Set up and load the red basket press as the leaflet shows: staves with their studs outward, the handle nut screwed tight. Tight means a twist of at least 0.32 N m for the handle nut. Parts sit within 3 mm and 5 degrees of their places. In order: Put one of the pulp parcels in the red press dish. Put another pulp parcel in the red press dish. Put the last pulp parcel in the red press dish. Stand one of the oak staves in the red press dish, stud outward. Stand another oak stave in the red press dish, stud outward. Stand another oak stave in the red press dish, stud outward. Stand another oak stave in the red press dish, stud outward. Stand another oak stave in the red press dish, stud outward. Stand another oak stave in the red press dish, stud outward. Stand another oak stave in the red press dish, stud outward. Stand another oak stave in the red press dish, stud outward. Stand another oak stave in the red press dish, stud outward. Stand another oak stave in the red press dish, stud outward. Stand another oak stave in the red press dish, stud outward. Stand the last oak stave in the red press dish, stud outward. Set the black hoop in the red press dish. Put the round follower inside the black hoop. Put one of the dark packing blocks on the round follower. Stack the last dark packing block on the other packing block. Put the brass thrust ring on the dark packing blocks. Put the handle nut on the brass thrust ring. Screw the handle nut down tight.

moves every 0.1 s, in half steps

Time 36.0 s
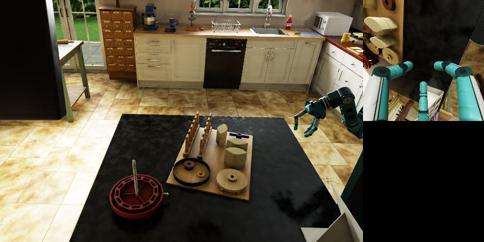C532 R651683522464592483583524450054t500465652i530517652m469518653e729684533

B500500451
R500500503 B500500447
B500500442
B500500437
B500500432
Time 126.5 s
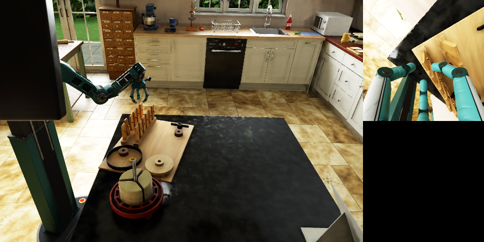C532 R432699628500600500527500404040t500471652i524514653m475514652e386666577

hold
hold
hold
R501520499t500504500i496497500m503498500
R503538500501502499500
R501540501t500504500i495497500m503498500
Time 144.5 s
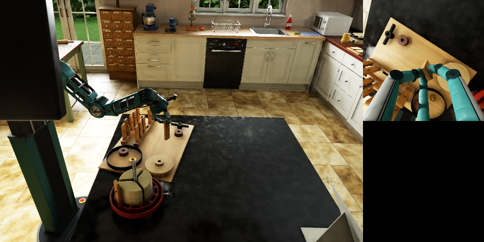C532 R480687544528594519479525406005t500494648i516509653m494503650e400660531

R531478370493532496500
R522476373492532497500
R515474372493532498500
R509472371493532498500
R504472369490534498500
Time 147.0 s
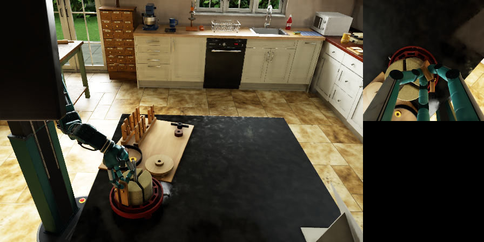C532 R444692437525595481403524491005t500494648i516509654m494503650e375661497

hold
hold
R501500501
hold
hold
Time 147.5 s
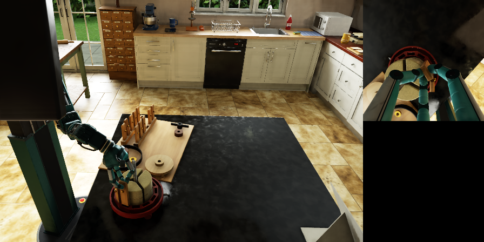C532 R444692437525595481403524491005t500494648i516509654m494503650e375661497

hold
hold
R499504501
R499508501500502500500
R500512503
R501512501
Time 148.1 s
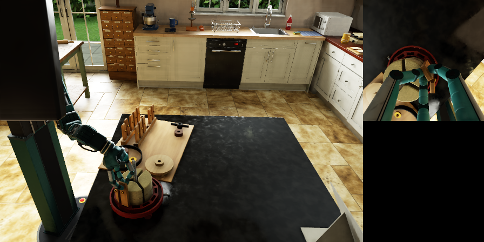C532 R444694438525595481403524492005t500494648i516509653m494503650e375662498

R500512500
R500512500
R500512500
R500510500
R500510500
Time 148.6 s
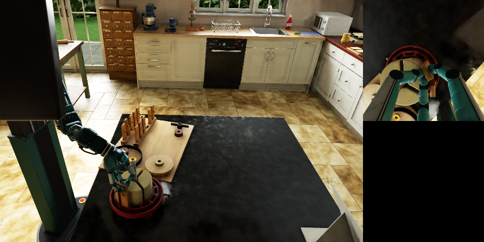C532 R444697437525595481403524492005t500494648i516509653m494503650e374663498

R500512500
R499512501
R499512501
R500508500
R500504500
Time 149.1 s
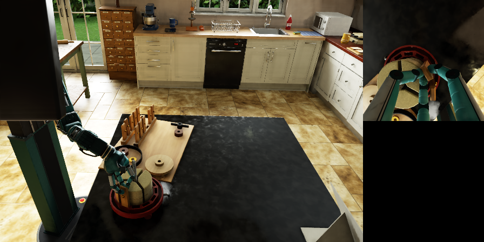C532 R444699437525595481403524492005t500494648i516509653m494503649e374663499

hold
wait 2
Rt500507494i473485481m515491487
Rt500490501i494496494m496503499
Rt500479504i507504499m482510503
Rt500477505i509505500m480512504
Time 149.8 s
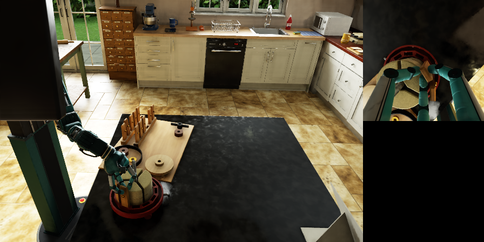C532 R444700437525595481403524492022t500480651i518511652m485509650e374663499

Rt500482504i510506501m480512504
Rt500494501i505503500m492505501
Rt500501500i501501500m494504502
hold
Rm495503502
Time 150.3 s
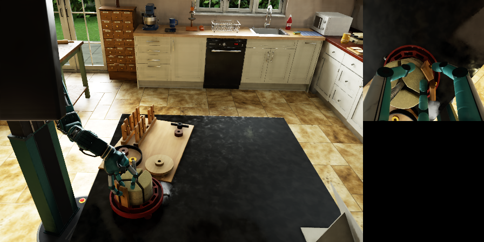C532 R444699437525595481403524492040t500471653i525515652m476514652e374663499

hold
hold
R501498501
R501484501m494503502
R500470500m495503502
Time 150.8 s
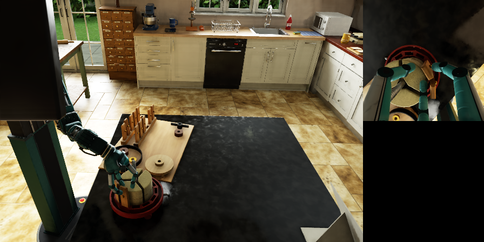C532 R444697438525595481403524491044t500471653i525515652m472516653e374663499

R496460501m500500501
R490460504499498499500m503498499
R480464517497490500500m504498499
R467470535497482500500
R456474564496470499500
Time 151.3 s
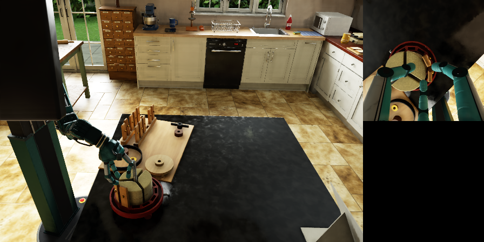C532 R440689441526595481404524485042t500471653i525515652m474515653e372664499

R452476591494460500500
R458480615493454501500
R468484628493454501500
R479492634494456503500
R485496634494460503500
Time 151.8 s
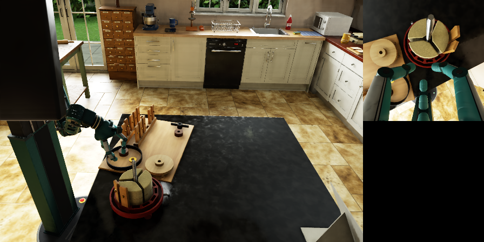C532 R430684474533593486419521445041t500471653i525515652m475515653e365675511

R490498637496462501500
R492500636497462503500
R493502637497464503500
R495502636499464501500
R495504636499464501500
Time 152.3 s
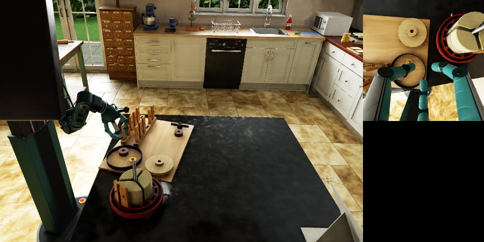C532 R428684510536593493441517421041t500471653i525515652m475515653e362681526

R495506636500464500500
R498508636503462500500
R498510636504460501500
R500512633506460503500
R502516634507458504500
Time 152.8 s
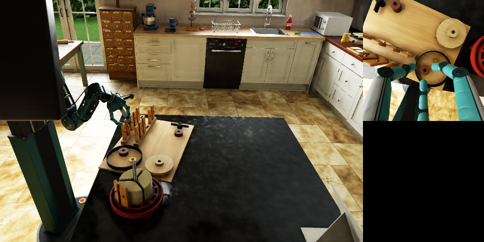C532 R427686545534594506470517406041t500471653i525515652m475515653e360684538

R503520633507456504500
R503522633508456506500
R503526633510456507500
R503528633511456509500
R502530632511456509500
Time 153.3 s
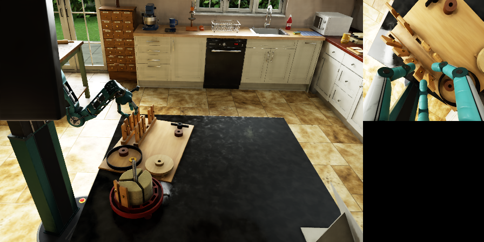C532 R428692577524595522504522402041t500471653i525515652m475515653e363683546

R499532626510458510500
R495528605510466510500
R493522576508476509500
R493514548506486506500
R497506525504492501500
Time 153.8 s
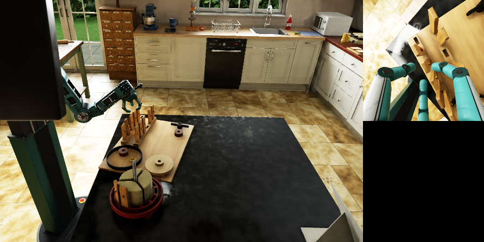C532 R426699602509594532528529408041t500471653i525515652m475515653e369681553

R498502510
hold
hold
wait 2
R500520500499502501500t500504500i497498500m504498500
R500540500499504501500t500505500i496498500m505497500
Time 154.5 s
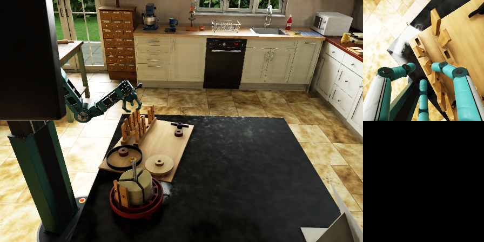C532 R426700602509594533528530409040t500472653i525514652m475514653e369681553

R499542501t500505500i496498500m505497500
R499532501t500505500i496497500m505497500
R500520500t500505500i496498500m505497500
R500510500t500505500i496497500m505497500
Rt500505500i496497500m505497500
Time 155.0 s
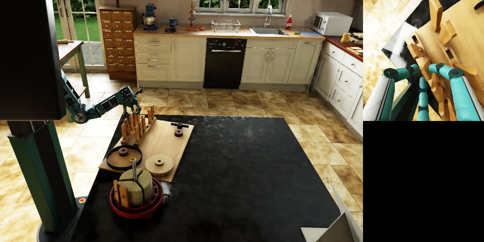C532 R426708602509594533527529408024t500480653i519511653m483510653e366682553

Rt500505500i496497500m505497500
Rt500505500i495497500m505497500
Rt500505500i499500500m505497500
Rt500505497i493496496m507496496
Rt500515491i479488487m521488486
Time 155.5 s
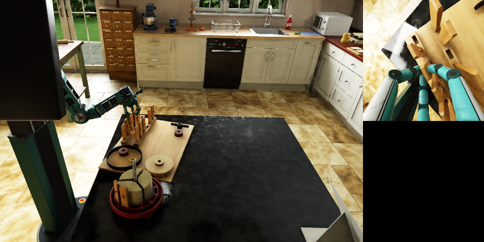C532 R426708602509594533527529408013t500487653i516510653m489506653e365682553

Rt500524484i468481475m530483474
Rt500524484i465480472m530483473
R500498500i463479471m528484474
R500492500t500520486i463479470m528484474
R500484500
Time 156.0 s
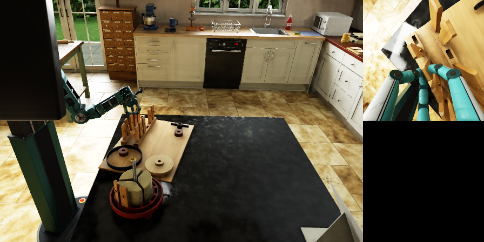C532 R426707602509594533527529408005t500493648i516509653m494503649e366682553

R500474500
R500460500
R500452500
R499458499
R500470500
